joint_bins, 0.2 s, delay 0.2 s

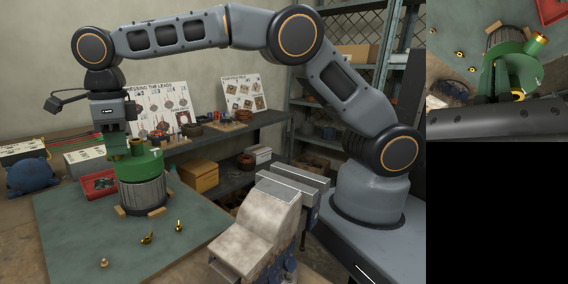R joints 13 39 59 0 82 167, 605 -124 1084, 0 0 -100, 1 -100 0, 2. Torso joints 499. Base. Camera 546 368 1259, -26 -90 -34, -96 29 -2

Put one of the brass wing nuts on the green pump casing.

128 128 128 128 128 128 37 128 128 128 128
